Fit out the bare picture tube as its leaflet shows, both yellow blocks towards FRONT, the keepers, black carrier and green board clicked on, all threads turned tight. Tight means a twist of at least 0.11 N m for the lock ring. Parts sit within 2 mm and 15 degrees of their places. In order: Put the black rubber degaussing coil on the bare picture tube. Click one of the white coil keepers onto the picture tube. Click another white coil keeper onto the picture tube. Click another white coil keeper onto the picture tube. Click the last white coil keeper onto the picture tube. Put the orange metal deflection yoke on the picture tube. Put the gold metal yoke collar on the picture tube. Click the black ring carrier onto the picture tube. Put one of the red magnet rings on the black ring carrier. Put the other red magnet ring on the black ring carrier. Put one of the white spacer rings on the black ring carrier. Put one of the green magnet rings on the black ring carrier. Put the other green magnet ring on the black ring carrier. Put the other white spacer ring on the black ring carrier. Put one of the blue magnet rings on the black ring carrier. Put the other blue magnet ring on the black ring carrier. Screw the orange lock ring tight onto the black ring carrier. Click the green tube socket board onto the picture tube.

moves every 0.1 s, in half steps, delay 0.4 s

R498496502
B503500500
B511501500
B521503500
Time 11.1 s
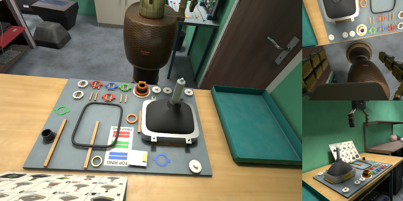C549 R528547409500600499401500514132e517443509

B528504500
B532504500
R498498502 B533504500
B529504500
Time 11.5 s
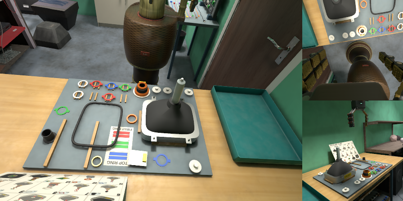C549 R528547406500600499401500514132e517443503

B520503499
B510501499
hold
hold
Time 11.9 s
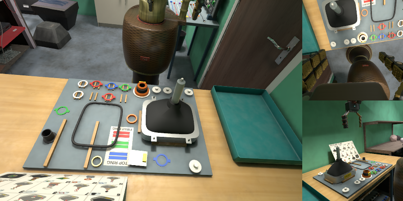C549 R528548391500600500401500514132e517443491

hold
hold
R491508490502486500460
R481518485502472500460
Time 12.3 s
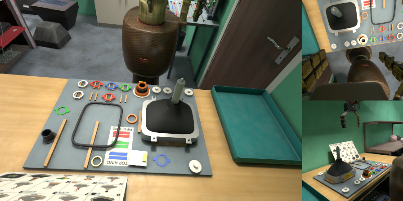C549 R527547390500600499401500514132e517443489

R471532478500466498460
R462544468500464498500
R451558457500464500500
R445566447498466500460
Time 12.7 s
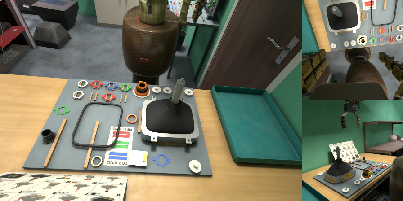C549 R526549387500600500400500504132e517444486

R441570443498466500460
R441570443498466500460
R441572445498466502460
R441572445496466502460
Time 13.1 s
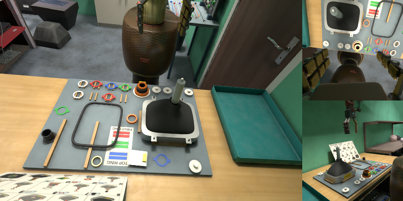C549 R517561378501600501402501478115e515448473

R441570445496466500460
R443570443496466500468
R441572443498466500500
R441572443498466500500
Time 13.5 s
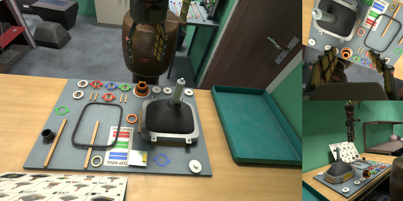C549 R504577365500600501411501454078e511455456

R441572443496466500500
R443572443496466500500
R443572443498464500500
R441570443498464502500
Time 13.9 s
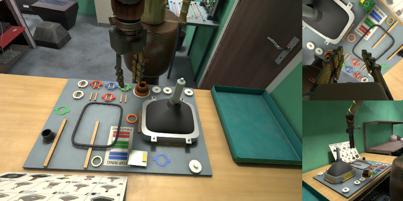C549 R492593353501600502426502433046e505467440

R441572443496466502500
R443570443496466500500
R443570443496466500500
R445566443496466500500
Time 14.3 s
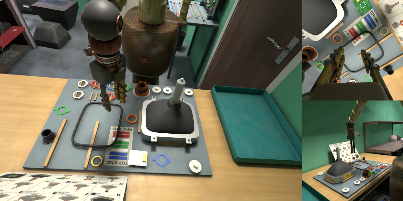C549 R480609340501600502446502416046e497481425

R451560453498466500500
R462546460498464502500
R474532473496464502500
R483516481496468500500
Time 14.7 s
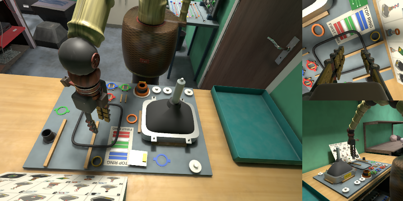C549 R468625328501600501468501405046e490499414

R492506492498480500500
hold
hold
hold
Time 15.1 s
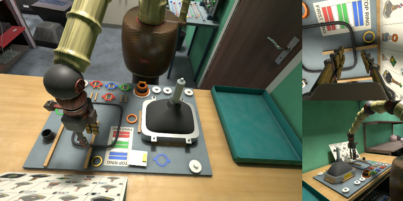C549 R461634321501600501493501400046e486510409

hold
hold
R500494504
R502492504
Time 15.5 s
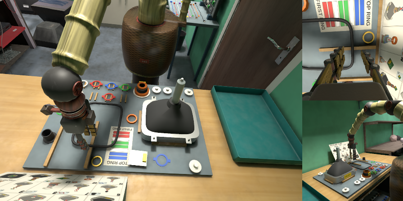C549 R461634321500600501497501400046e486511409

hold
hold
hold
R502510504500500500484
R504524504
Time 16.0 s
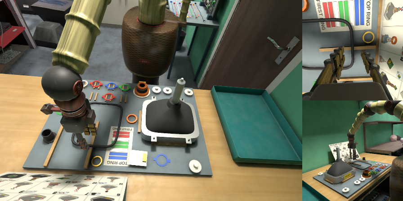C549 R461633321500600500497500400046e486511409

R506542504
R504546502
R502538502498500500500
R500522502
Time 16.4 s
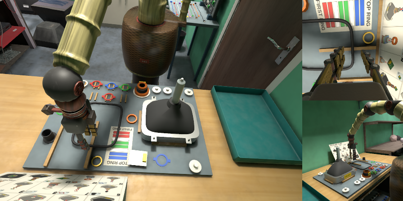C549 R461636321500600501497501400046e486512408

R500506502
R500500504
hold
R500500504500500500477
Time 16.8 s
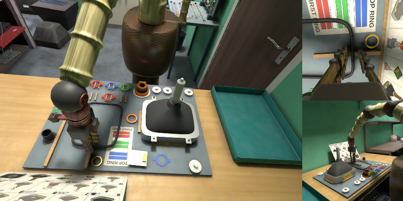C549 R462645321500600500497500400030e486517407

hold
hold
hold
hold
hold
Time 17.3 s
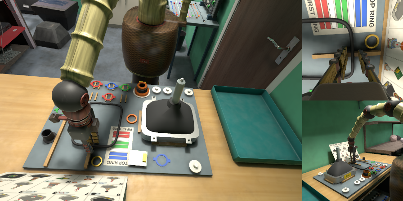C549 R462645321500600499497499400030e486517407

R500500504
hold
hold
hold
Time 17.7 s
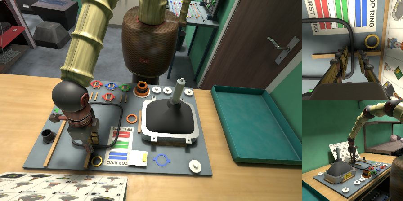C549 R462645321500600500497500400020e486518407

R500498504502500500497
hold
hold
hold
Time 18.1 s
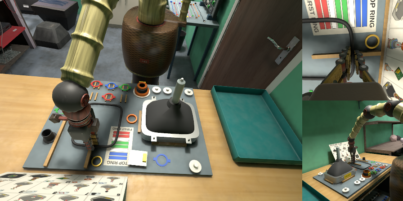C549 R462645321500600500497500400009e486518407

hold
hold
hold
R500482502
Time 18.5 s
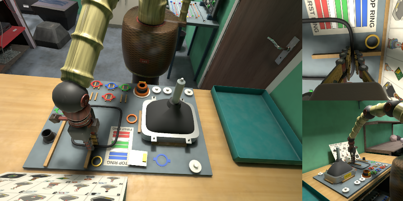C549 R462645321500600500497500400008e486518407

R500464502
R498438500
R500418502
R500398502500502500500
R502386500500506500500
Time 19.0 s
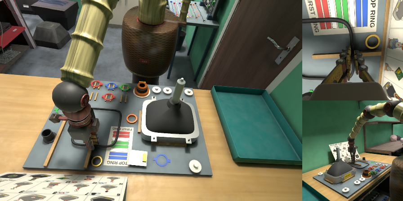C549 R462644321500600500497500400007e486516407

R504382500502516500500
R508384498504526500500
R514382491502530500500
R519384487502530500500
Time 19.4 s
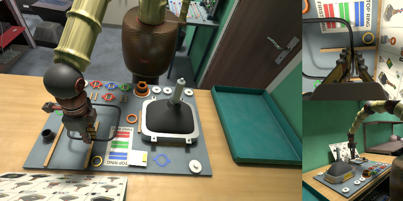C549 R462626321500600499495499400007e487503412

R527386484502530500500
R533388480502530500500
R541390478502530500500
R545396477502530500500
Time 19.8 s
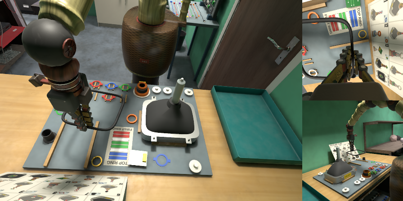C549 R464602320500600499477499403006e490493416

R553400475502530500500
R557402475500530500500
R565406476500530500500
R571412482502530500500
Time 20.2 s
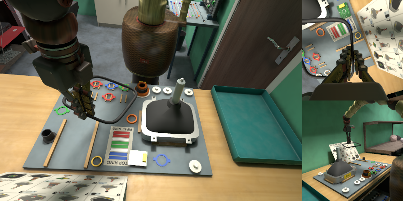C549 R471579315500600500456500410006e495489416

R579418487502530498500
R584430497500530498500
R583446513500530500500
R578460532500530500500
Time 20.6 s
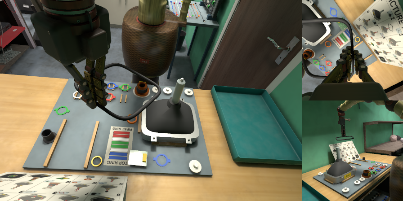C549 R484560309499600500436499423006e501490414

R565482552500530498500
R552502571502530498500
R537524588502530498500
R524540597502530498500
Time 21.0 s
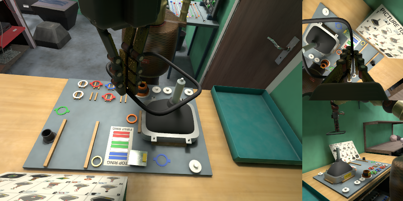C549 R502547309499600500420499439006e510485416

R512554599502530498500
R504560596502528498500
R495568588502528498500
R491574581502530498500
